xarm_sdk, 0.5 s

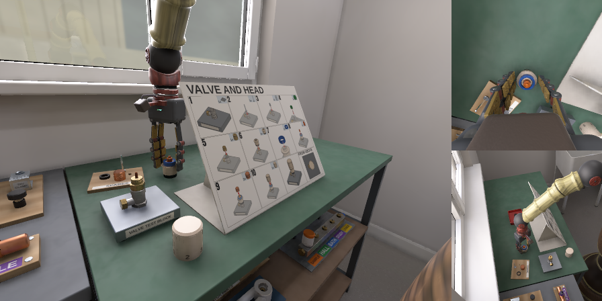R 627 -377 825, 0 0 -100, -100 -3 0, 56. Base. Camera 241 48 1046, 42 -85 -31, -89 -45 4
arm.set_servo_cartesian([627.4, -377.1, 824.6, 179.8, 0.1, -88.4])
arm.set_gripper_position(361)
base.move(0.0, 0.0, 0.0)

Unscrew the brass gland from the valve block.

arm.set_servo_cartesian([627.3, -377.0, 856.8, 179.8, 0.1, -88.3])
